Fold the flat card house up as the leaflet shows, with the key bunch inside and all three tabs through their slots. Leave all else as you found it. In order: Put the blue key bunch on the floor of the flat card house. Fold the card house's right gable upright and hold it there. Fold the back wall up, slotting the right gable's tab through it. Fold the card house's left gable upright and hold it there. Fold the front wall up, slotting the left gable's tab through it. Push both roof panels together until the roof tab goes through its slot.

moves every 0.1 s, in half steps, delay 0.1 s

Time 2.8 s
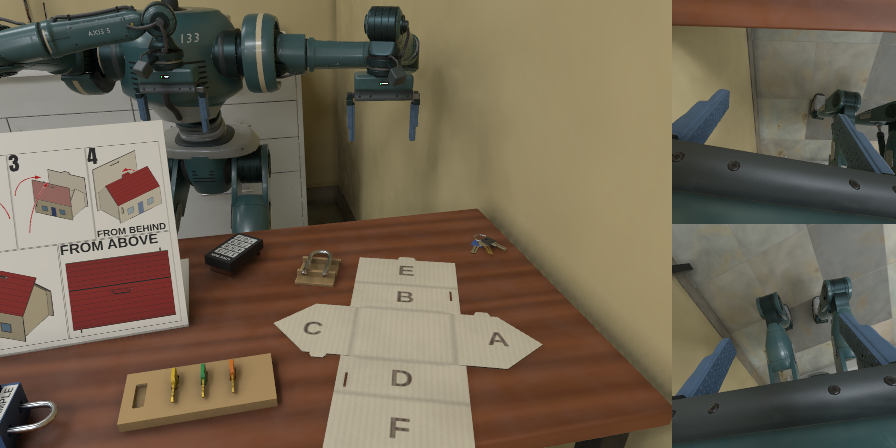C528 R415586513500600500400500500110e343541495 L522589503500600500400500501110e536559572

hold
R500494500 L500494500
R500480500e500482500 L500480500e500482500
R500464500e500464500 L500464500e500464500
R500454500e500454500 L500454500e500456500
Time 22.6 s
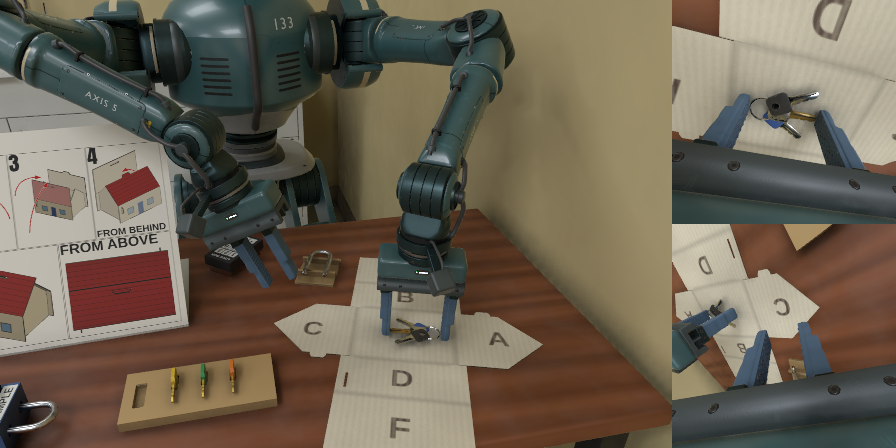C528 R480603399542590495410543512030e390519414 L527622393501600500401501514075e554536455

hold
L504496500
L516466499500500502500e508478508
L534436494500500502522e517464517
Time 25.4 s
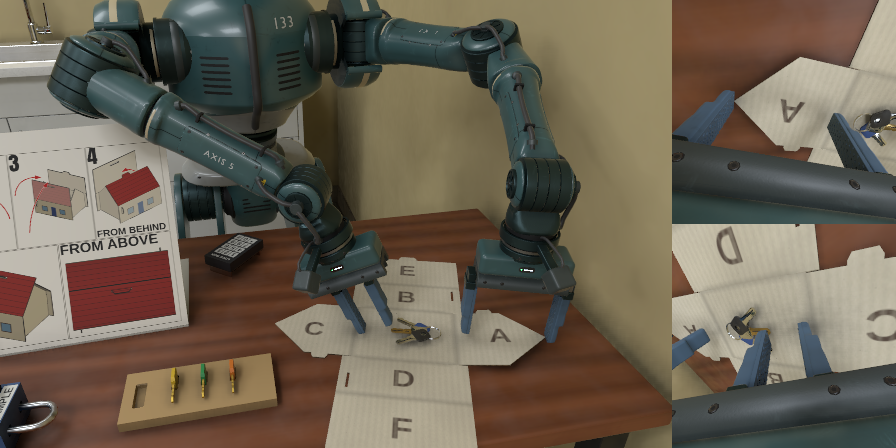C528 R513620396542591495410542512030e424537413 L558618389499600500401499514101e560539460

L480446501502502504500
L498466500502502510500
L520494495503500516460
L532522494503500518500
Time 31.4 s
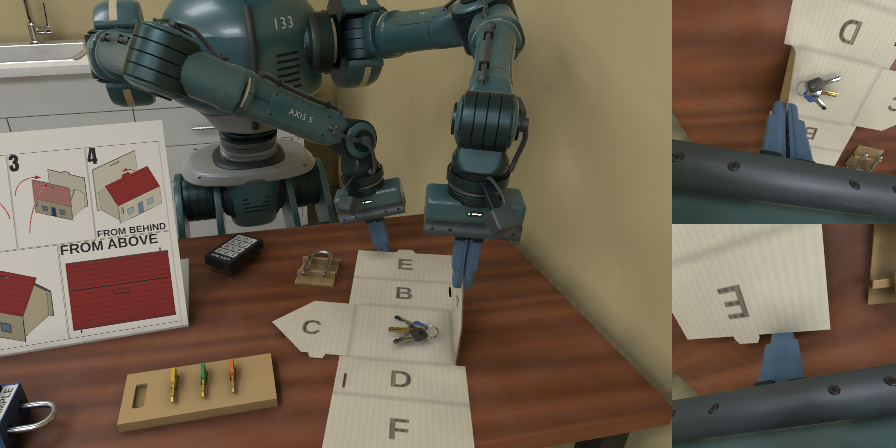C528 R519622446526597497404526512000e443534423 L541599389501600505401501515001e556527458

R503454482492502500500 L500504510494500500500
R501444476484504503500e503448512 L501504512496500502500
R499440470474508503500 L500502510498500502500
R498442464466510504500
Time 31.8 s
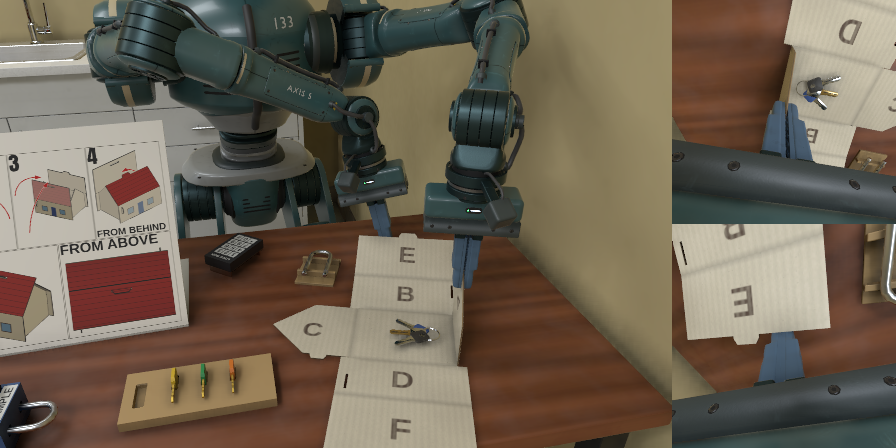C528 R520611442525596489404526512000e442527423 L541599390501600499401501515001e559526461

R496446456464510506500
R496448450464510506500e509460524
R493454446466510504500e505480512
R493462444468508504500e500496502
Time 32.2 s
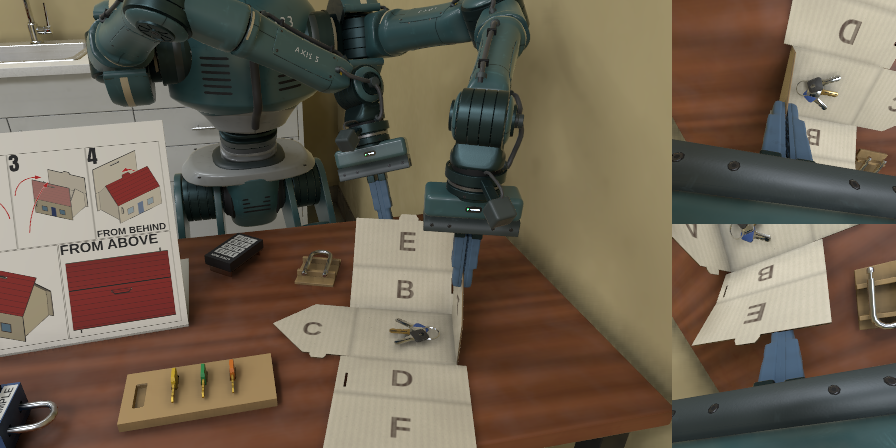C528 R519600433520591463404526512000e445516429 L541599391501600499401501515001e560526462

R498478448476506501500e498510494
R502494456484504497500e498510494
R510504459490502492500e498510494
R520514463495502488500e498520490
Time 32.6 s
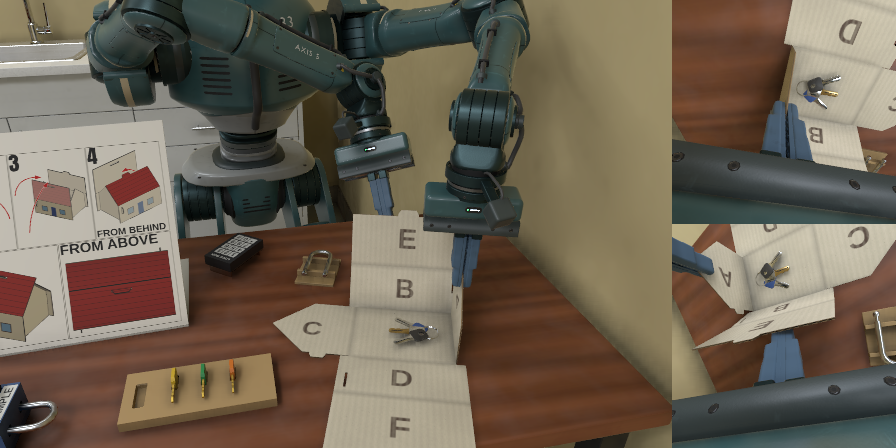C528 R519596422519583448405529512000e444517428 L541599391501600500401501515001e560526462

R528540463497500486500e497556478
R530560463497500484500e495590470
R525562469499500486500e495580478
R517548475497500488500e493560486
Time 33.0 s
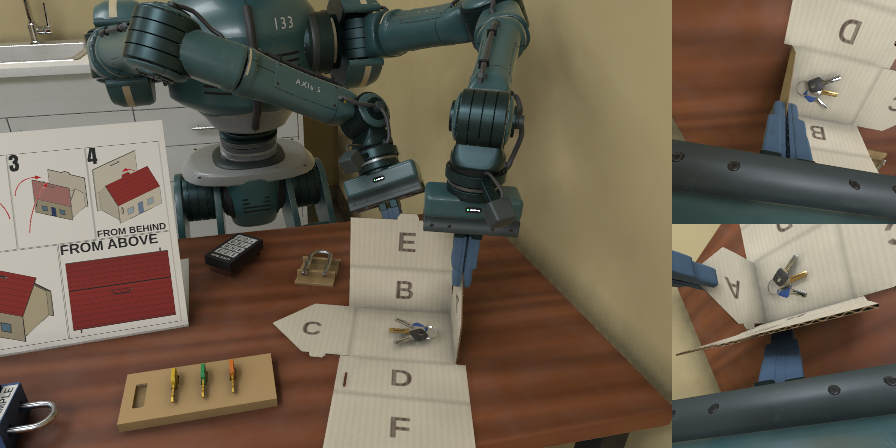C528 R525605414527580446408539512000e444528424 L541599391501600500401501515001e560526462

R509528480e492540490 L500502500
R501512482500500498500e492524492
R499504480e492510494
R497504480e492508494 Le498496498
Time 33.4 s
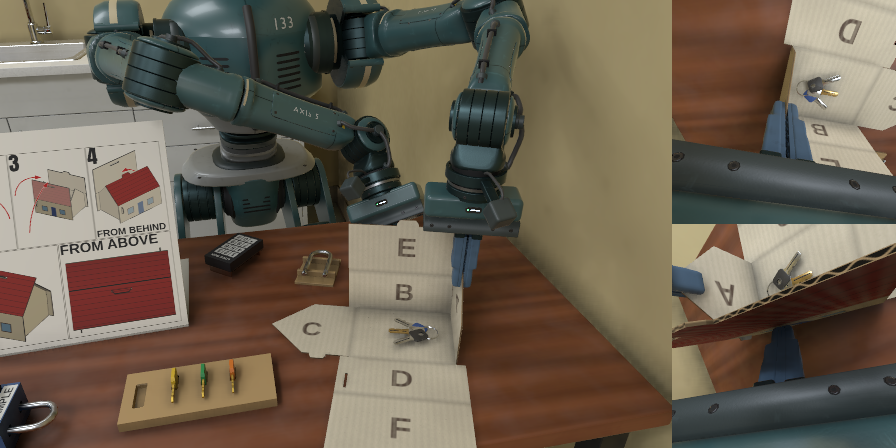C528 R526611410530579446410542511000e443538422 L541599391501600500401501514001e559526461

R497502484
R492496492500500500540
R469488520512496503540
R442480545524492507540
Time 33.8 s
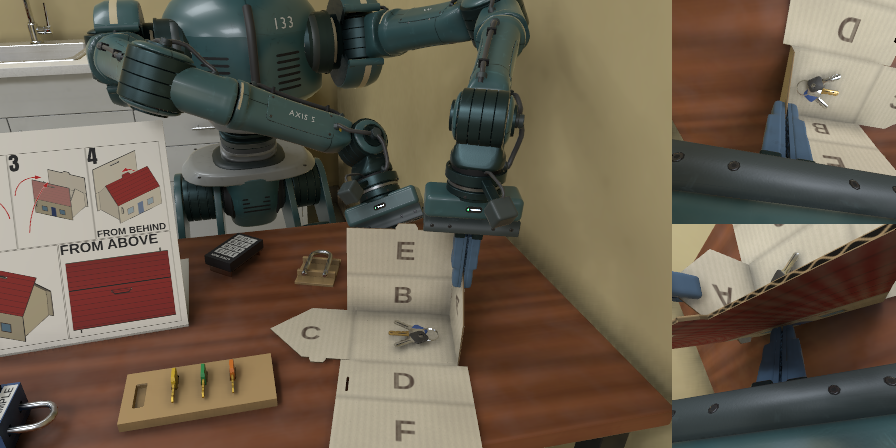C528 R525611409531580448410542511004e441539421 L541599391501600499401501514001e559525461

R420476546530490509540e424470468
R405478531532490508540e406472466
R399478519534488508533e390478469
R398482511534488508500e391488477
